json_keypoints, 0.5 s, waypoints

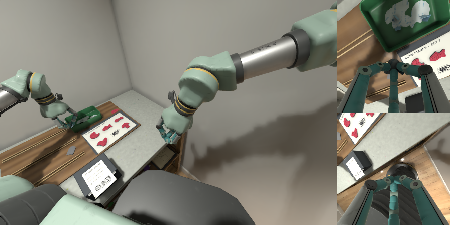R 335 102 200, -1 33 -94, 3 -94 -33, 0, tips 0 -7 146, 7 4 147, -6 4 147. L 327 626 99, -1 1 -100, 92 -39 -1, 9, tips 0 16 143, 12 -10 144, -4 -2 138. Base. Camera 104 27 535, 71 21 -67, 28 -96 0
{"right": {"points": [336.3, 62.6, 313.7, 334.6, 111.6, 203.8, 335.2, 92.7, 197.2], "thumb": [0.0, -7.0, 146.4], "index": [6.6, 4.3, 146.5], "middle": [-6.4, 4.4, 146.9]}, "left": {"points": [327.8, 624.4, 219.3, 340.1, 620.0, 99.1, 313.7, 631.1, 99.4], "thumb": [0.0, 16.1, 143.1], "index": [12.4, -10.1, 144.0], "middle": [-4.3, -2.4, 138.4]}, "base": [0.0, 0.0, 0.000]}

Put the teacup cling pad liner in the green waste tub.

{"right": {"points": [336.4, 62.6, 313.7, 334.7, 111.7, 203.7, 335.3, 92.8, 197.1], "thumb": [0.0, -3.6, 144.6], "index": [1.8, 2.1, 144.0], "middle": [-1.3, 1.3, 144.4]}, "left": {"points": [403.4, 661.5, 216.5, 410.6, 656.4, 96.4, 395.3, 669.2, 96.6], "thumb": [0.0, 10.4, 140.4], "index": [3.5, -1.9, 138.2], "middle": [-4.2, -2.2, 138.5]}}
